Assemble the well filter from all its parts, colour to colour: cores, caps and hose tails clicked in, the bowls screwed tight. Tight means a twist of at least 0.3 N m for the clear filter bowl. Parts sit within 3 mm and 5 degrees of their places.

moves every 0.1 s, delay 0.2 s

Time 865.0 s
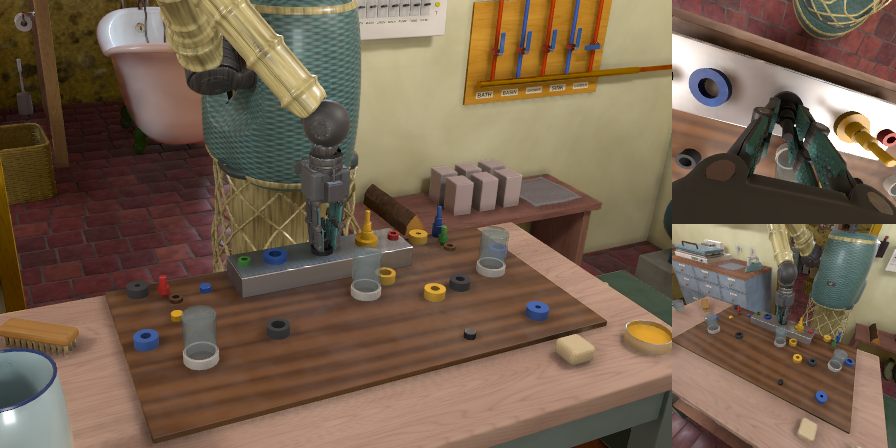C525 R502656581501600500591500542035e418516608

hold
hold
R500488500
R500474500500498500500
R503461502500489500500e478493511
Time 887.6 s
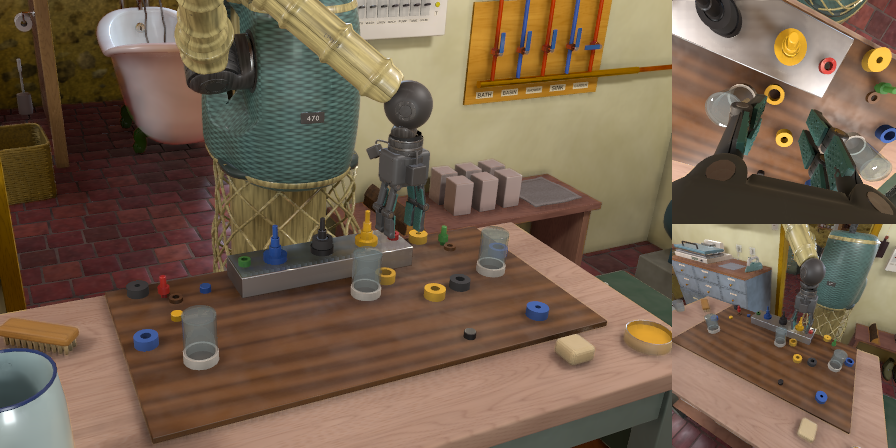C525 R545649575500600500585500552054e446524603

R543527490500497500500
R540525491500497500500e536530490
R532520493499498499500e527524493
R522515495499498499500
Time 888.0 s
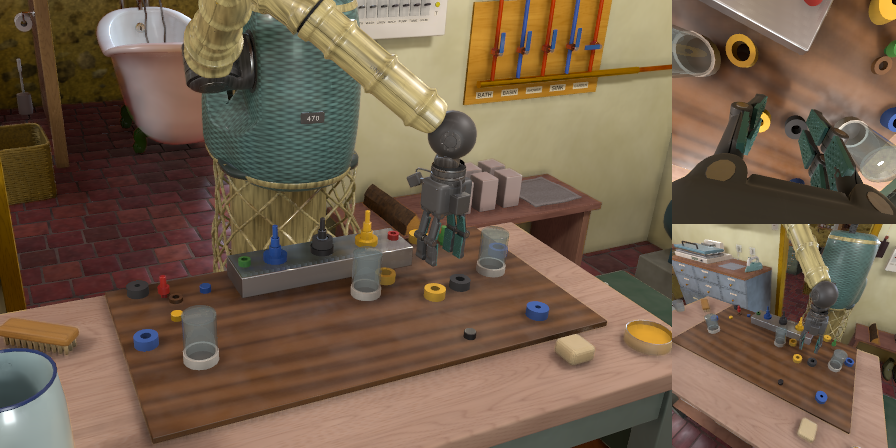C525 R564661571500600500583500556054e464537599

R511507497499499499500
hold
hold
R500500500
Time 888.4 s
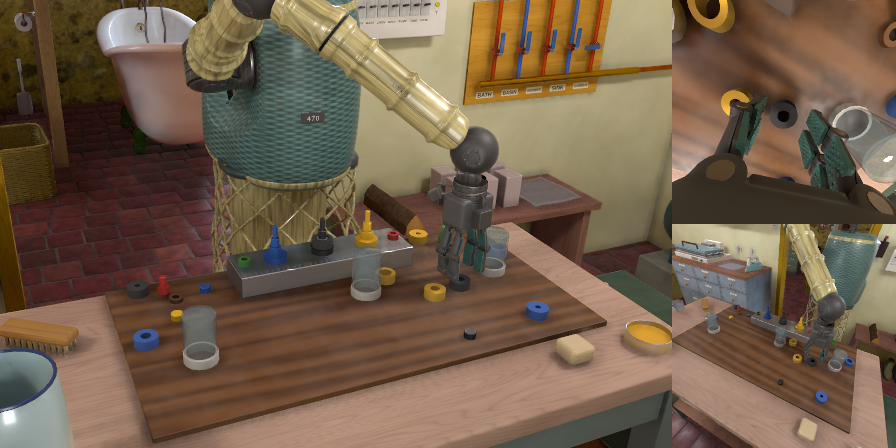C525 R568663571500600499582500557054e470541598

R500502500
R500508500
R500515500
R501516500
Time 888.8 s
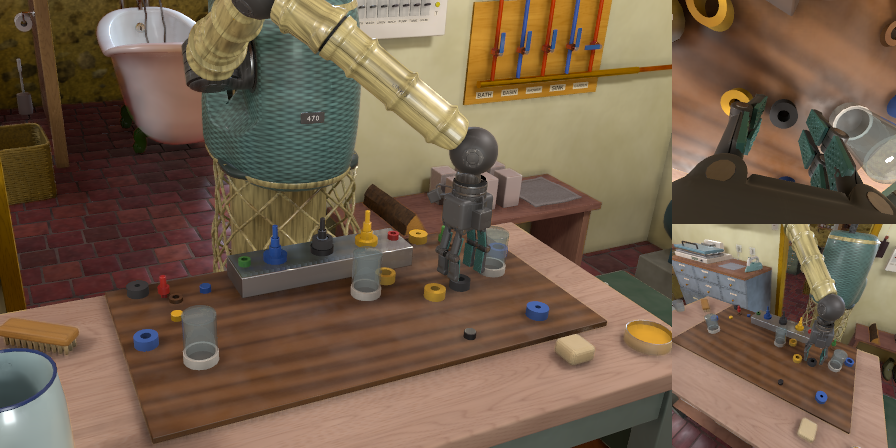C525 R568665571501600499582500557054e470542598

R501513501
R500507501
hold
hold
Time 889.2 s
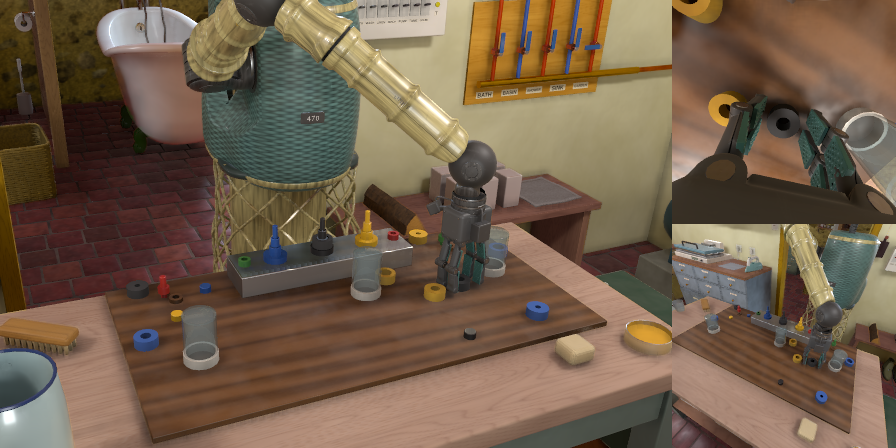C525 R568670571501600499582500557054e472544597

R500500500500500500476
hold
hold
hold
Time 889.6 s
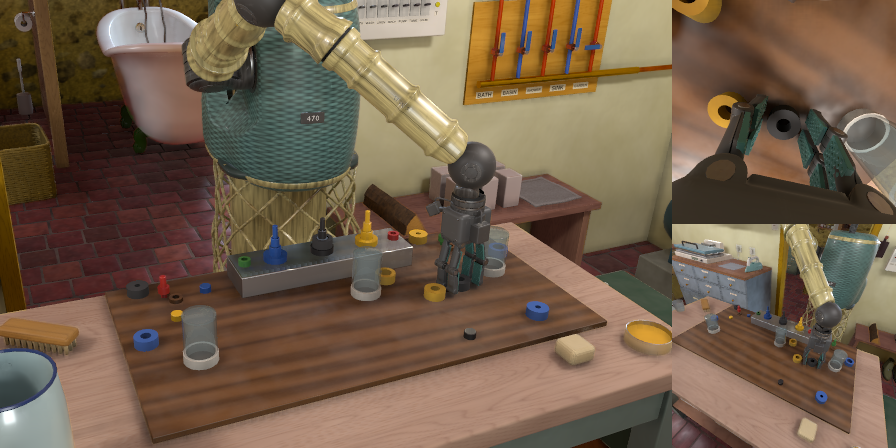C525 R568671570501600499582500557036e472545597

hold
R500499501500500500494
hold
hold
hold
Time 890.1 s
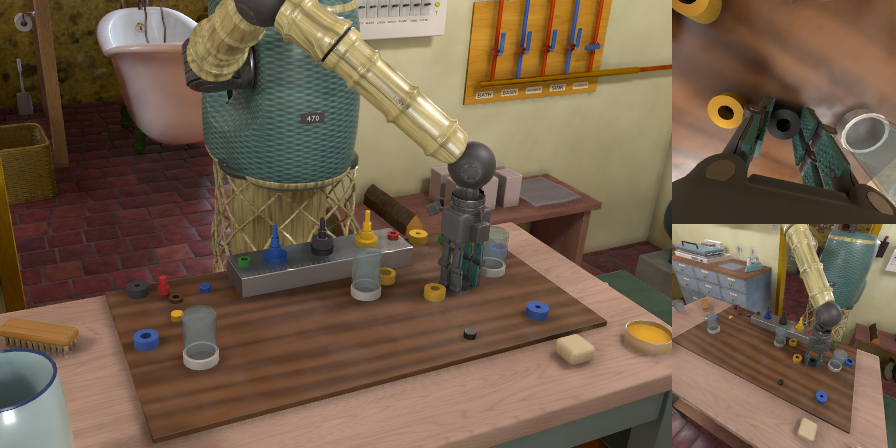C525 R568670571501600499582500557035e472544597

R498490500e494496500
R493479502500501500500e488487503
R483469504500503500500e479477506
R473465507500503500500e471472508
R465468509501503500500e465471509
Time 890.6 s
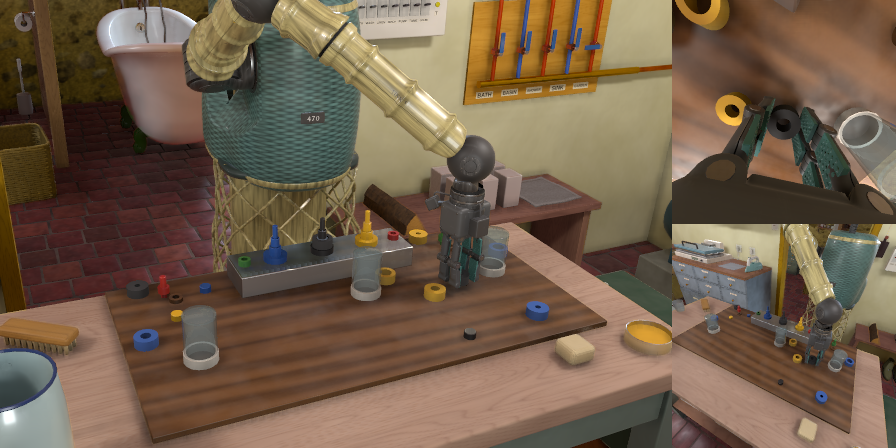C525 R566664571501600499583500556035e467539598

R460473509501503501500e463473509
R458476510501503501500e461474510
R457478511501503500500e460476511
R455480511500503500500e459478512
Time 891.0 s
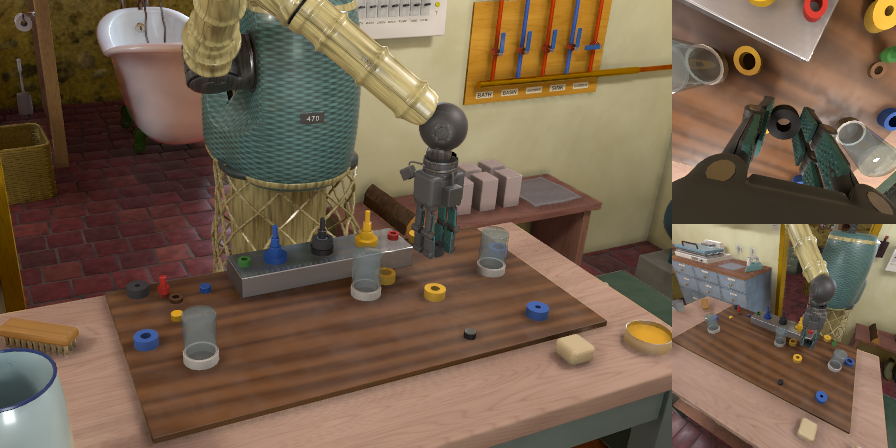C525 R550651574501600499586500552035e450526602

R454482511500503501500e458481513
R454484511501503501500
R454485511501503501500
R454486511501503501500e458485516
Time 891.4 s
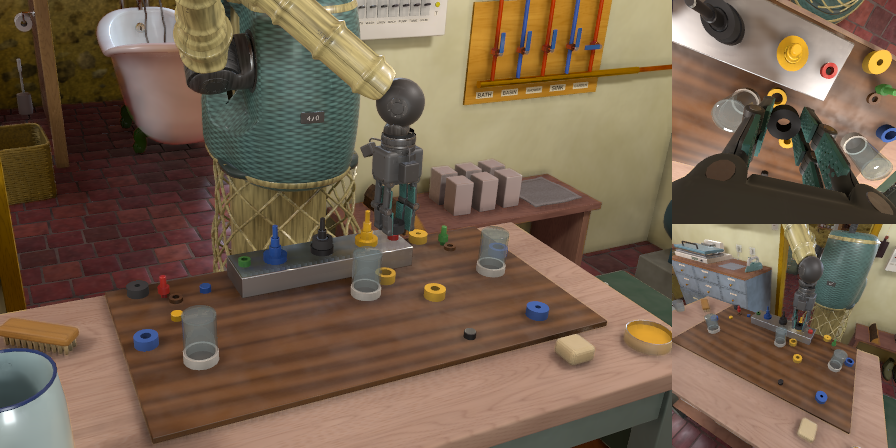C525 R530642578501600499588500548035e431516607

R455487511500503501500e457489515
R458492509500503501500e462492514
R465498508501502501500e470494512
R477506506
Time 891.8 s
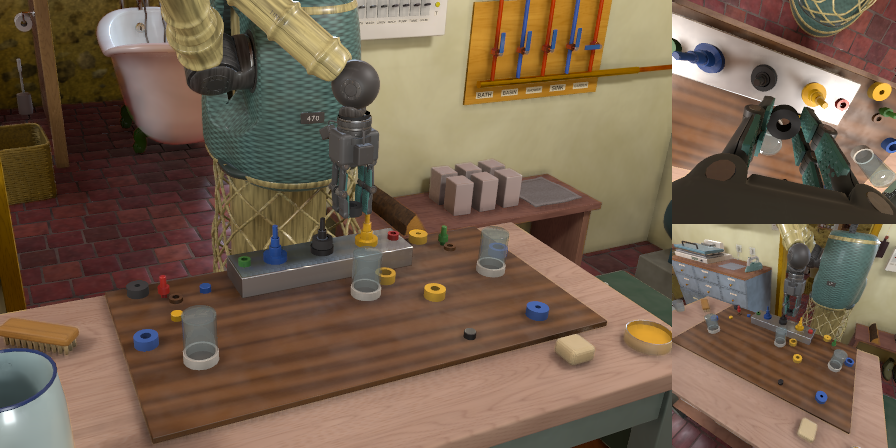C525 R507636582501600499590500543035e412511614

R488511503500501501500
R496509501
hold
hold
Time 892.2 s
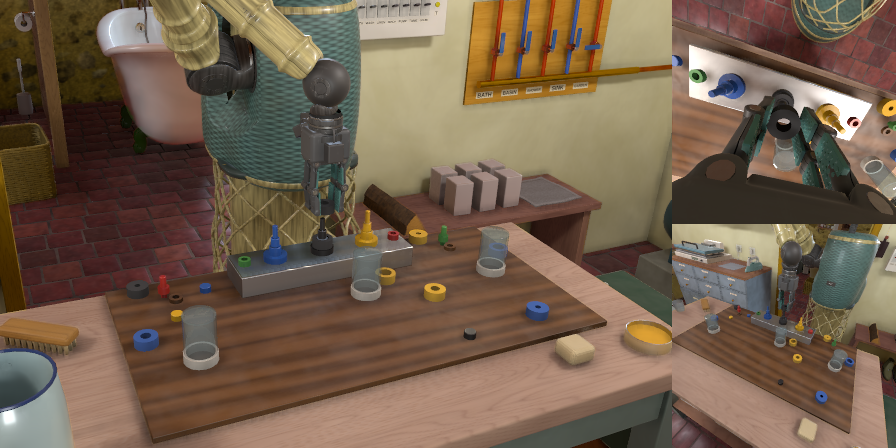C525 R500639583500600499591500542035e408511615

R500499500
hold
hold
R500501500
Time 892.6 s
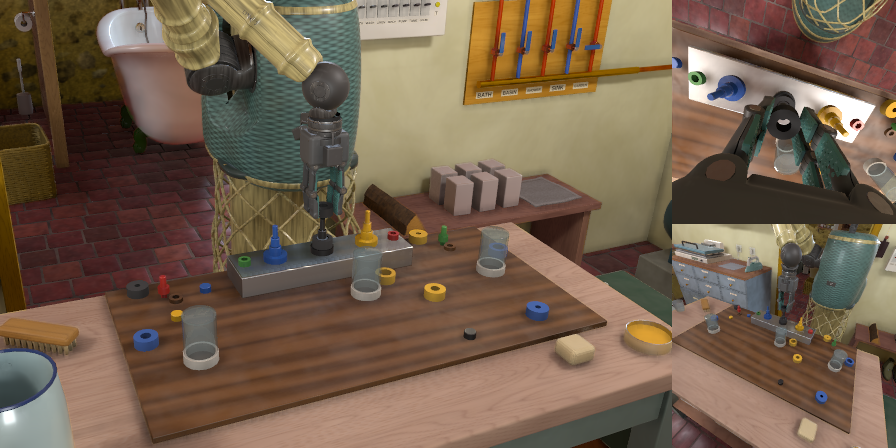C525 R500639583500600499591500542035e408511615

R500502499
R500503499
R500505500
R500505500
R501505500
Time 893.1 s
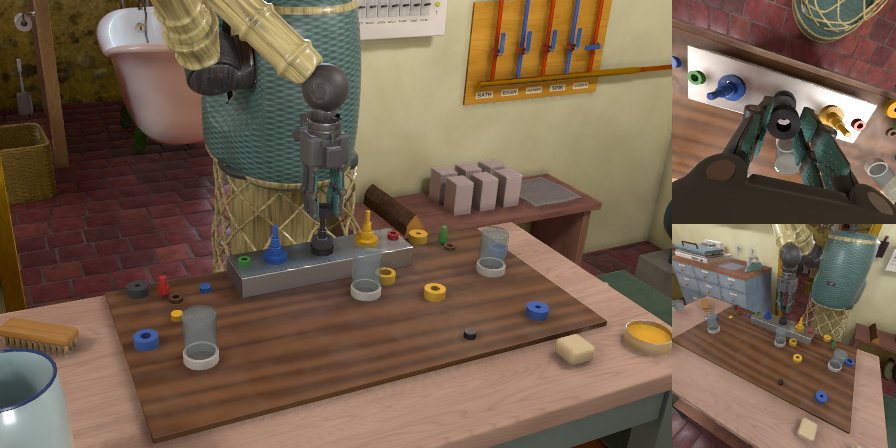C525 R500641583500600499591500542035e409511614

R500505500
R500506501
R500505501
R501505500
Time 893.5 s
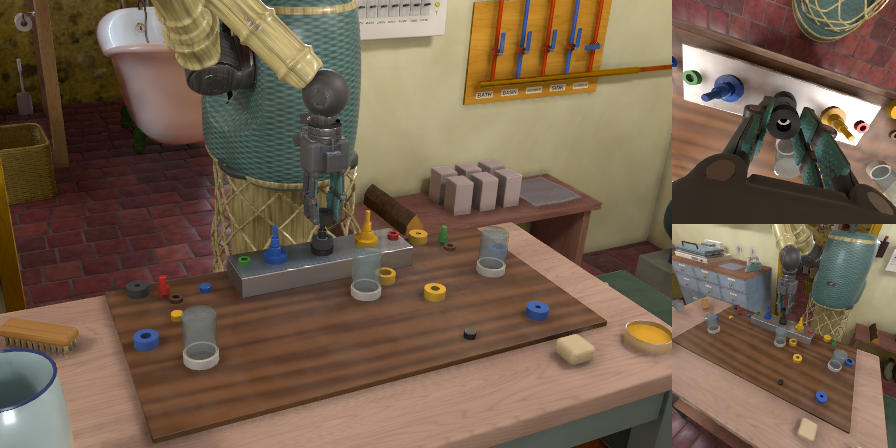C525 R500643583500600499591500542035e410512613

R501505500
R500506500e498505496
R500506501e498505496
R500505501e500503497
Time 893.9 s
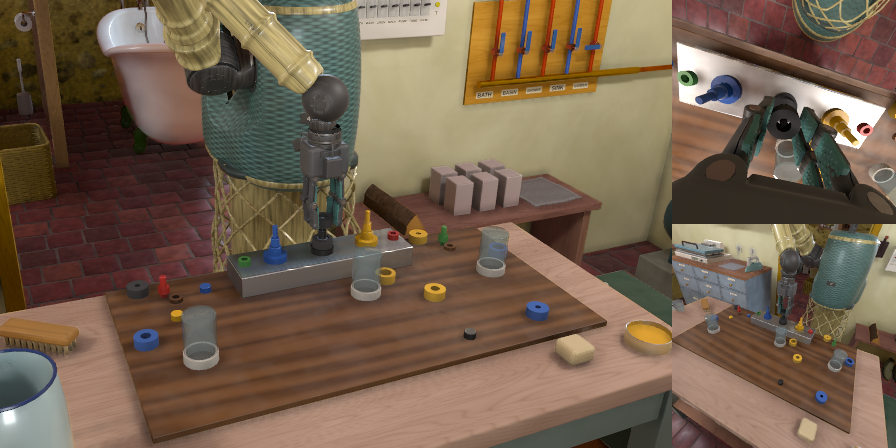C525 R501646583500600499591500542035e411513612

R500505500e502501498
R501505500e502501498
R501505500e502501498
R500505500e502501498
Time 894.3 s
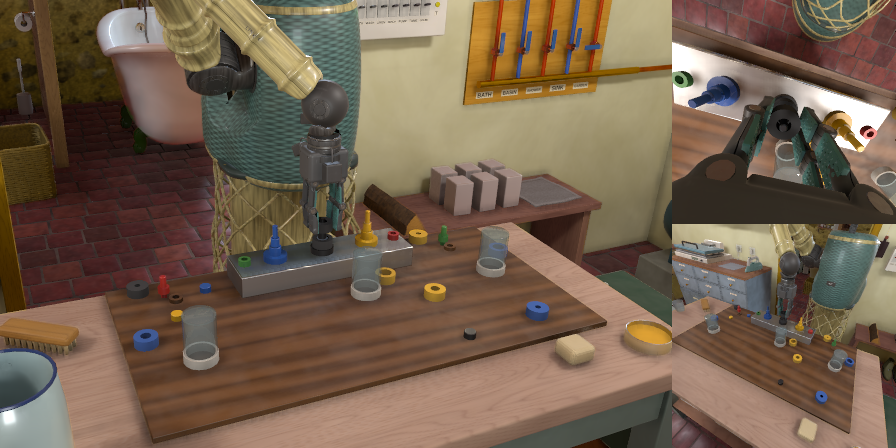C525 R501648583500600499591500542035e412514611

R500505500e502502498
R500505501e502502498
R500506501e502502498
R500506500e502502497
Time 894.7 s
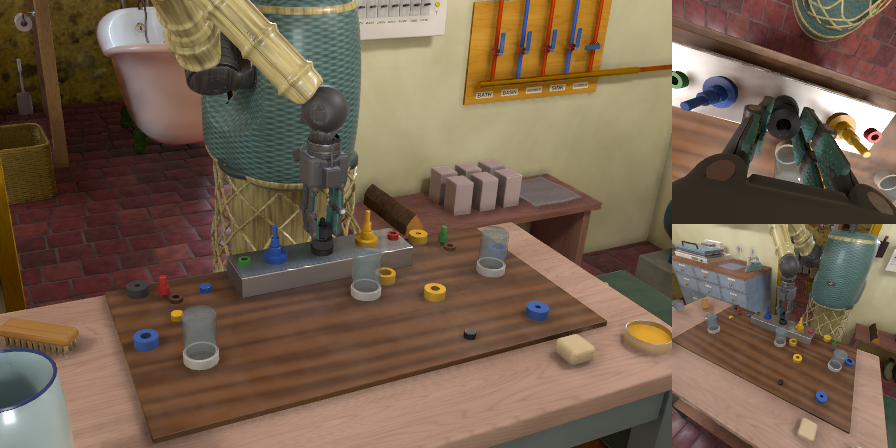C525 R500651583500600499591500542035e413515610

Re502501498
hold
hold
R500502500500500500516
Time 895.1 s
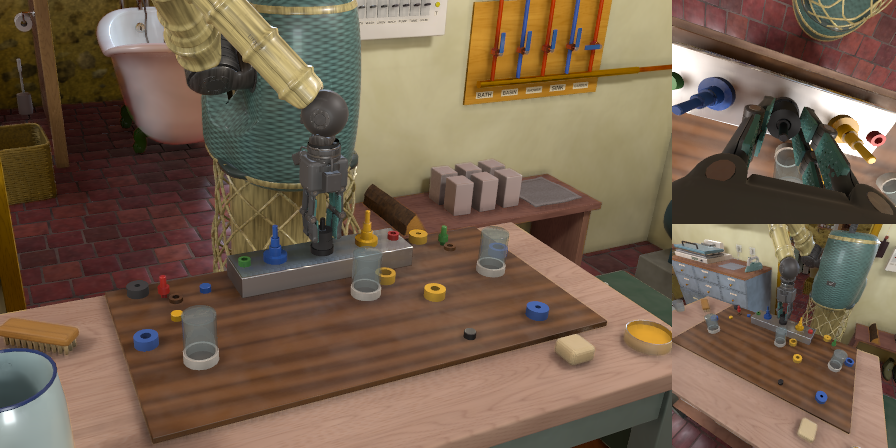C525 R500652583500600499591500542035e413515609

hold
hold
R501499500
hold
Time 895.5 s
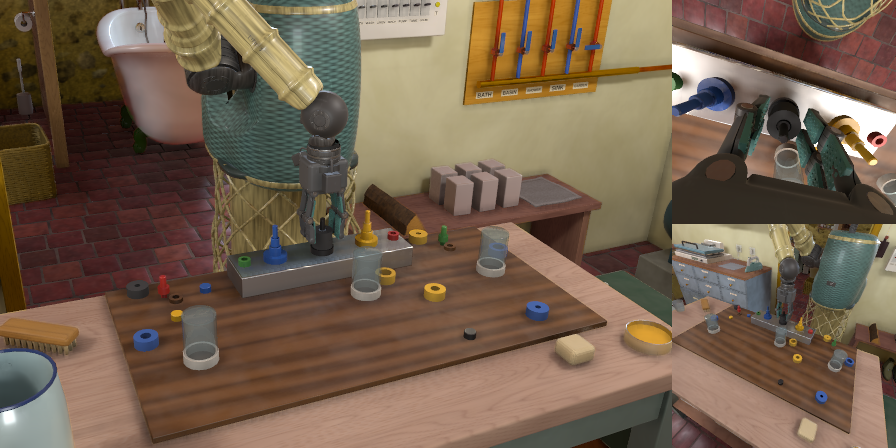C525 R500653583500600499591500542051e414516609

hold
hold
R500488500
R499476500
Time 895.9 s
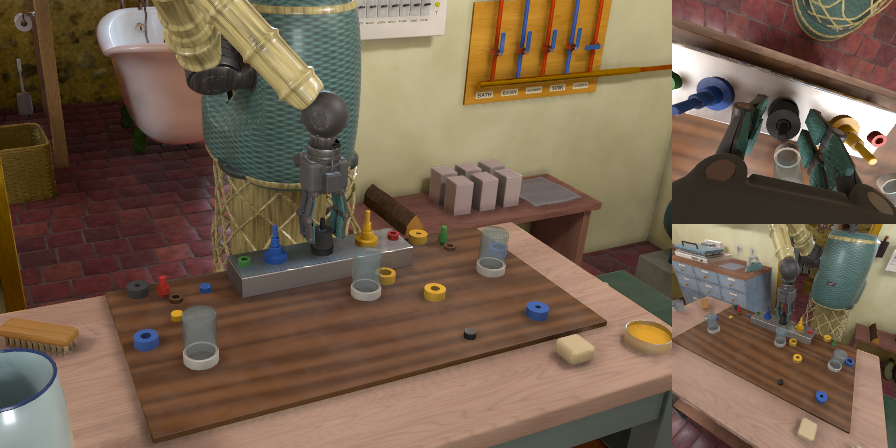C525 R501652583500600499591500542051e414515609

R493468499500498499500
R485466496500496500500e468495514
R470473492501495500500
R459484489501494500500
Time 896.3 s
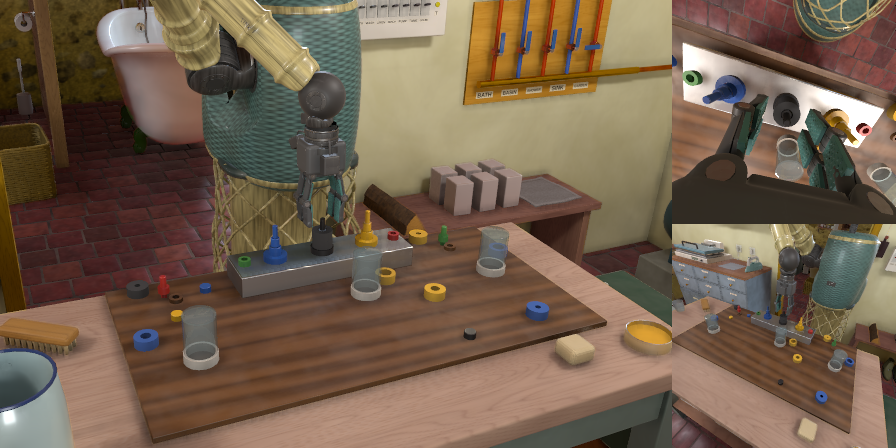C525 R496638581501600499589500545051e404512615

R452494487500494500500e453510512
R451500487500494501503e453514510
R451505487500494501500e456516510
R451508486500494501500e459516510
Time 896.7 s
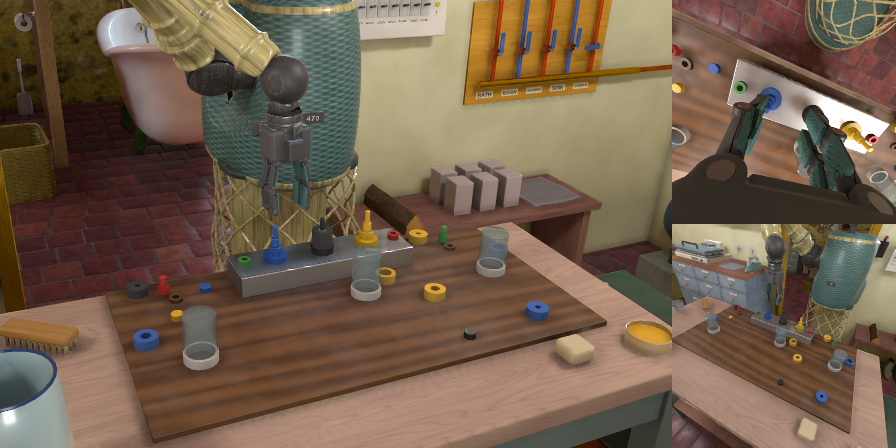C525 R475636575501600499584499553055e383516619

R451510487500494501500e460518510
R451511487500493501500e462519511
R451513487500493501500e464520512
R452514487500494501500e465521512
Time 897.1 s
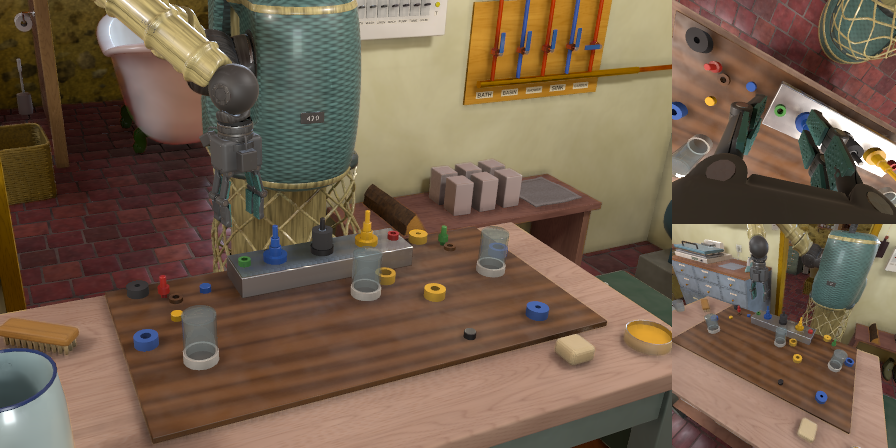C525 R453640568501600500579499562054e364525623

R453515487499494501500e467522512
R453517487499494501500e470522512
R454520487500494501500e472523510
R456523488500494501500e475524508
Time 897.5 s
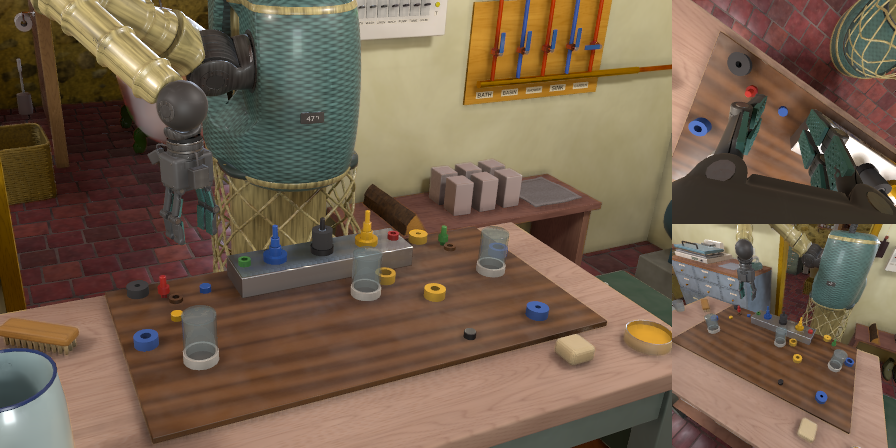C525 R435646562501600499573500568054e348535628

R462527489500494501500e480522506
R469528491499495501500
R480526495499496501500
R491521498500497501500
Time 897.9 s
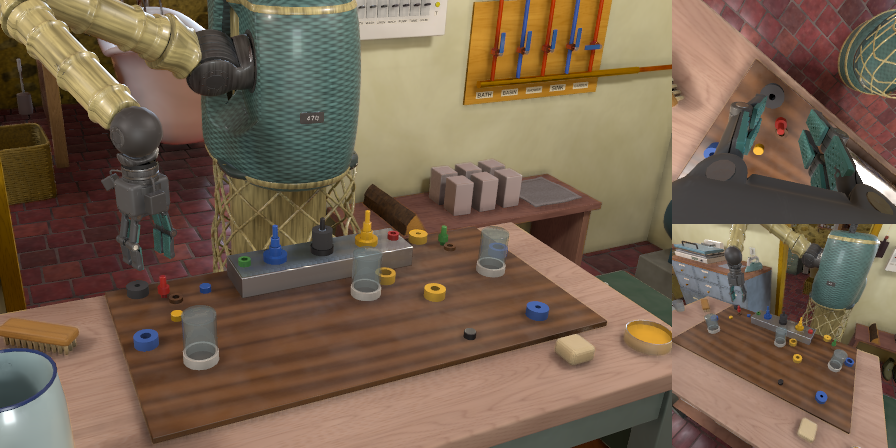C525 R418658556501600500567500574054e339546630

R497511499
hold
R501499501499500500500
hold
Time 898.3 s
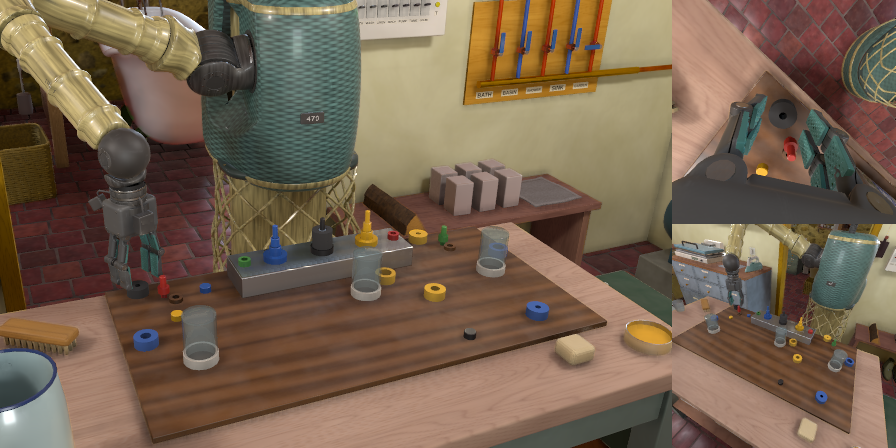C525 R415664555500600500565500576054e339548629

R500501500
R500508500e499506497
R499514500
R499515500
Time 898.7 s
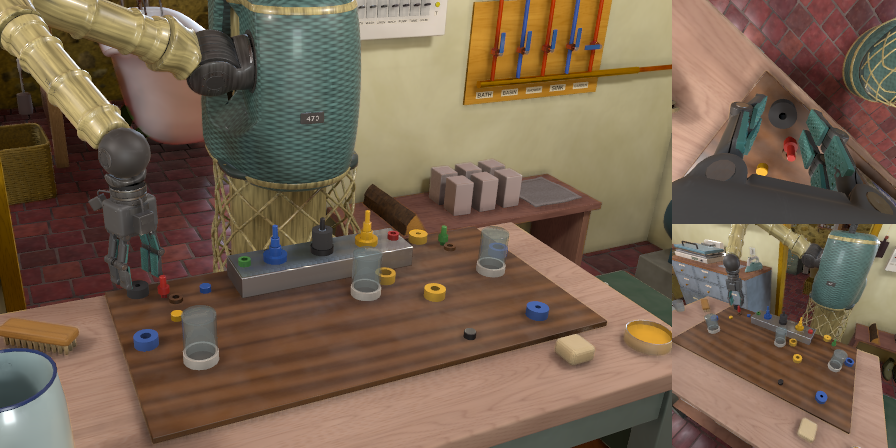C525 R415665555501600499565500576054e339549628

R501511500
R501506501
hold
hold
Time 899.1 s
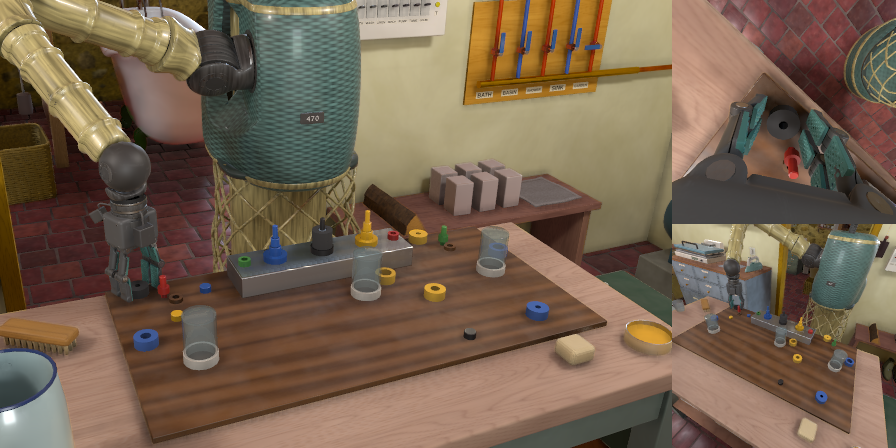C525 R415670555501600499565500576054e340550626

R501499500500500500476
hold
hold
hold
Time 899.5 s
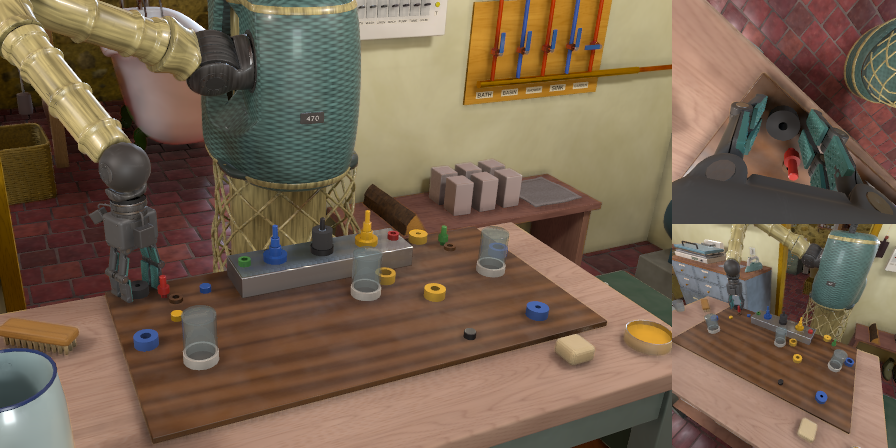C525 R415670555501600499565500576035e340550626

hold
hold
R500488500500500500494
R501475501e495494510
R507463503500502500500e497489512
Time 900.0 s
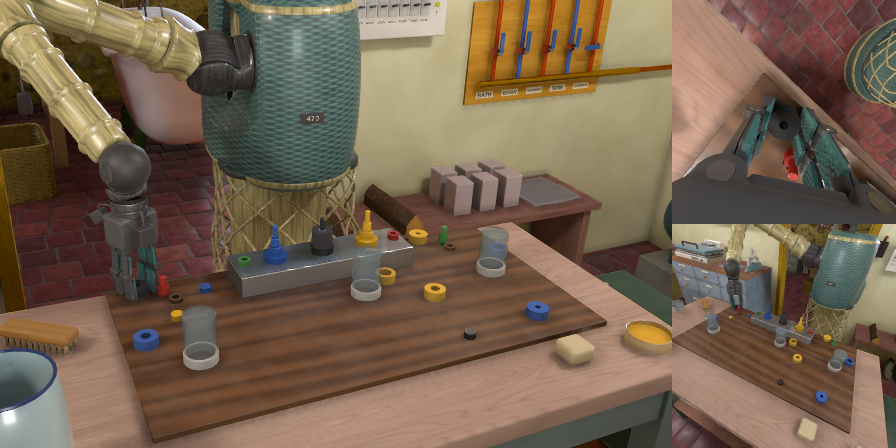C525 R415668555501600499565500576035e339549627

R514457504500505500500e503482510
R524458506501506500500e510477505
R534463509501506500500e517475499
R541471511500506500500e523474494
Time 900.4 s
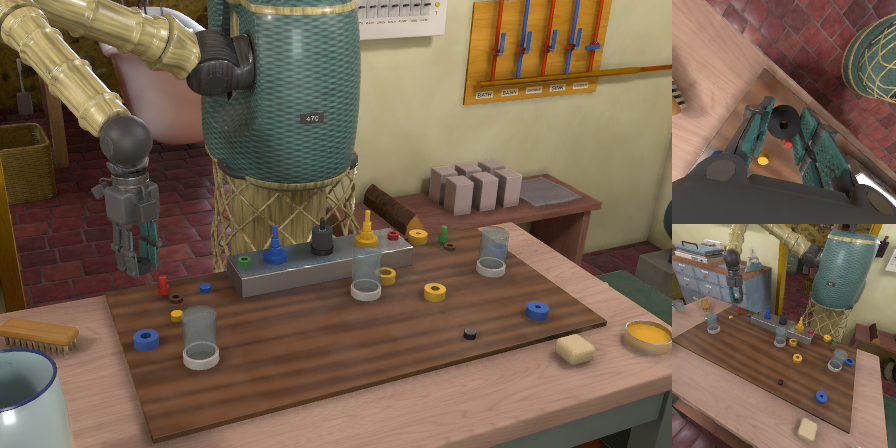C525 R421651557501600499569500572035e340542632

R544477512500506500500e526475491
R547482513501506500500e529477488
R548487513501507500500e532478487
R549490513500507499500e534479487
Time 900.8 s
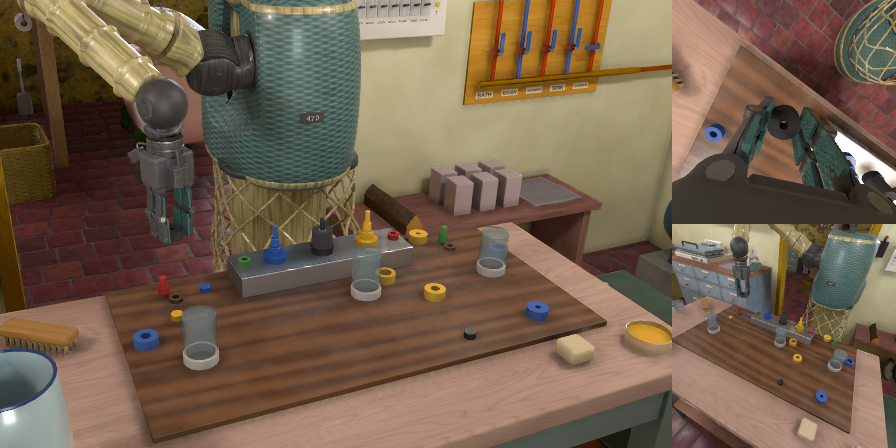C525 R437641563500600499575501566035e352531628

R549491514500506499500e535480487
R549493514500506499500e537481486
R550495513500506499500e539483487
R550495513500506499500e541484488
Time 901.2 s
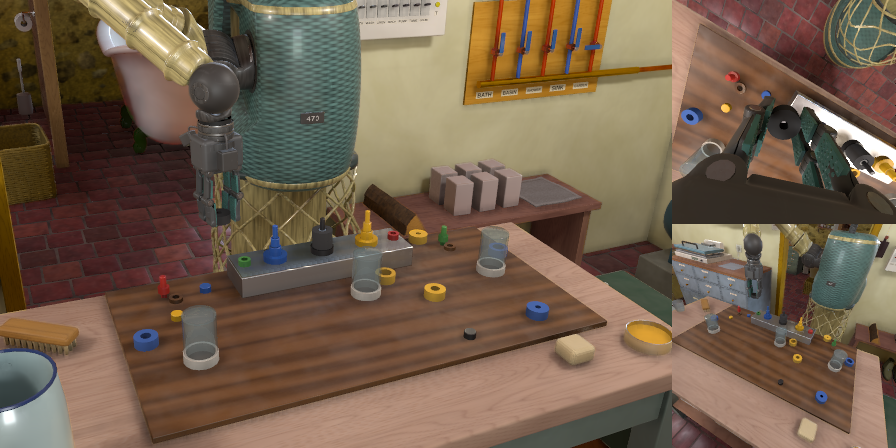C525 R461636571500600499582500557035e369521623

R550496514500506499500e542485488
R550497514500506499500e543486489
R550499513500506499500e544489490
R546502512500506499500e542492490
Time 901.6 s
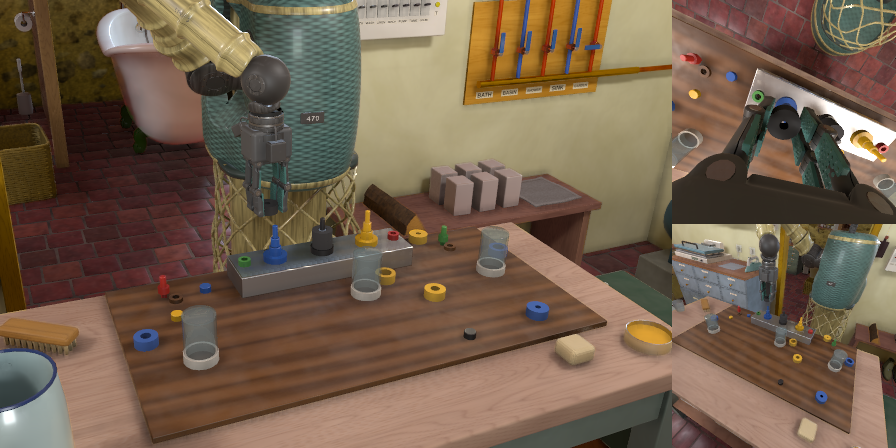C525 R482635578500600499587500549035e389513619

R540505510500505499500e537494491
R527510507500504499500
R514514503
R505509501
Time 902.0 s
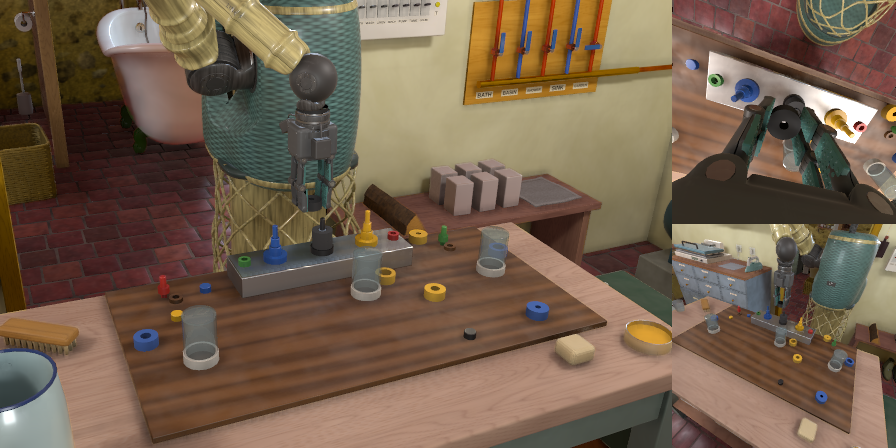C525 R499637583500600499591500542035e406510616

hold
hold
hold
R500502500
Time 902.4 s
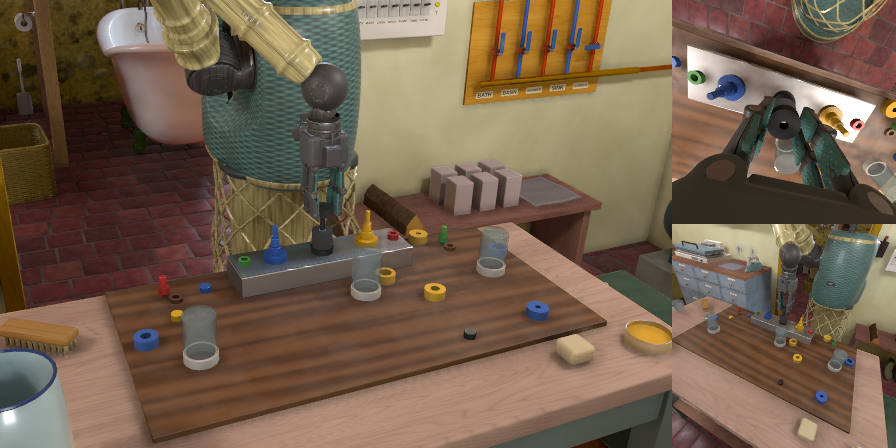C525 R500640583501600499591500542035e408511615

R500503499
R500504500
R500505500
R500505500
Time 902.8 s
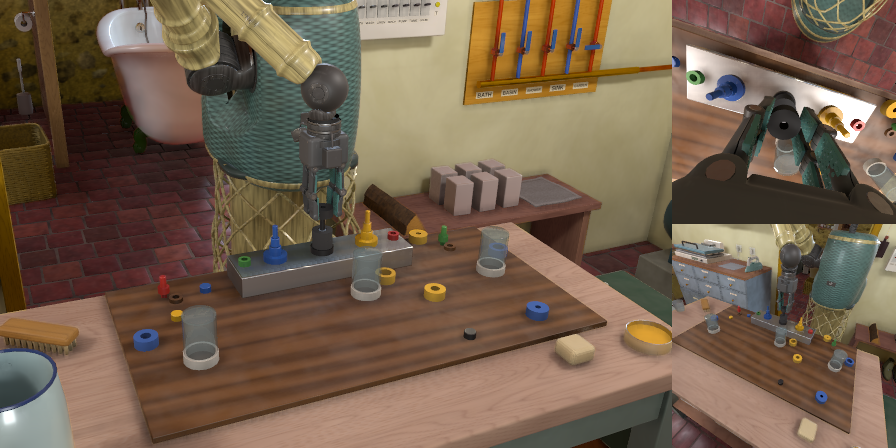C525 R500641583501600499591500542035e408511614

R500505500
R500505500
R501505500
R501505501
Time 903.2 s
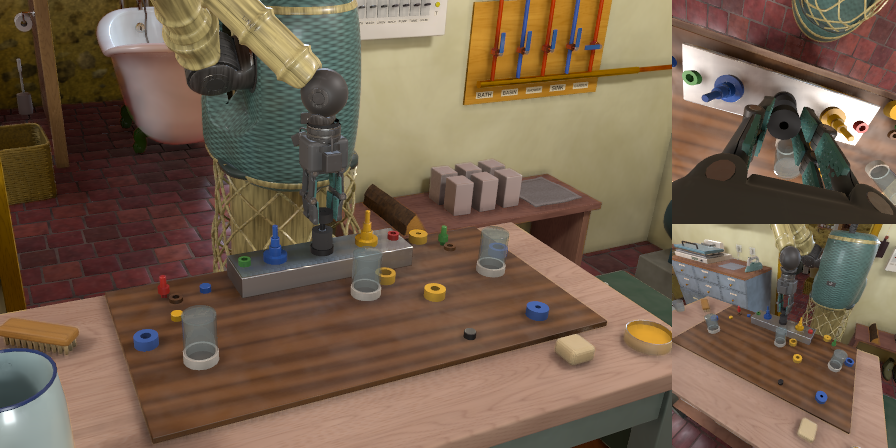C525 R500643583501600499591500542035e410512613

R500506501
R500506500
R501505500e500504496
R501505500
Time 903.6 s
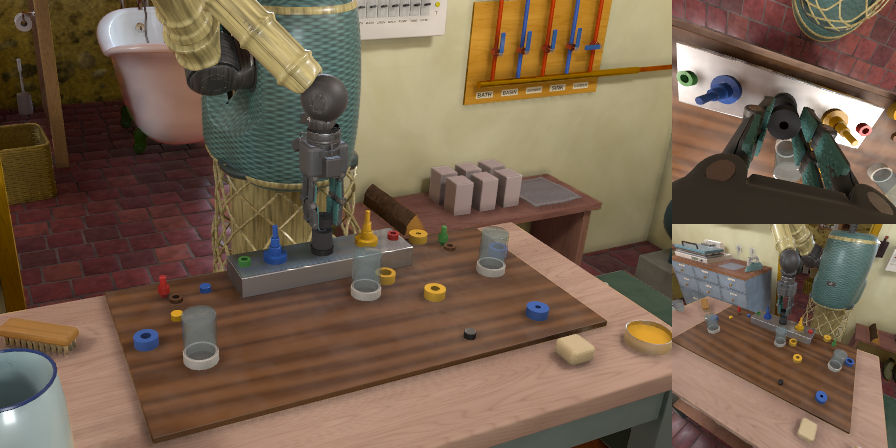C525 R500646583501600499591500542035e411512613

R500505500
R500503501
hold
hold
